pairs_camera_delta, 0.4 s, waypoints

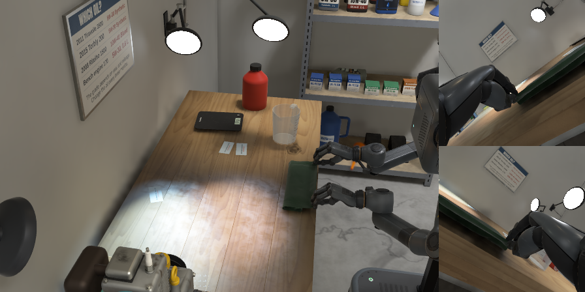R 393 65 1929, -71 50 49, -67 -70 -25, 0, tips 17 45 120, 24 56 125, 6 56 124, -13 51 121. L 344 199 1716, -71 50 49, 67 70 26, 0, tips 17 -47 121, 24 -58 126, 6 -55 124, -13 -49 121. Base. Camera 1126, -1 -85 -53

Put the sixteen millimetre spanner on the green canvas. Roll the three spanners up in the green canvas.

R: position x=+6 y=+2 z=+0 rotation rx=+0.0 ry=+0.4 rz=-0.7 thumb thumb_x=+4 thumb_y=+26 thumb_z=-14 index index_x=-2 index_y=-21 index_z=-9 middle middle_x=+0 middle_y=-9 middle_z=-4 ring ring_x=+0 ring_y=+1 ring_z=+0 | L: position x=+6 y=+2 z=-1 rotation rx=+0.0 ry=+0.4 rz=-0.7 grip=+1 thumb thumb_x=+5 thumb_y=-27 thumb_z=-15 index index_x=-2 index_y=+24 index_z=-11 middle middle_x=+0 middle_y=+11 middle_z=-5 ring ring_x=+0 ring_y=+0 ring_z=+0 | base forward=+0 left=+0 turn_left=+0.0
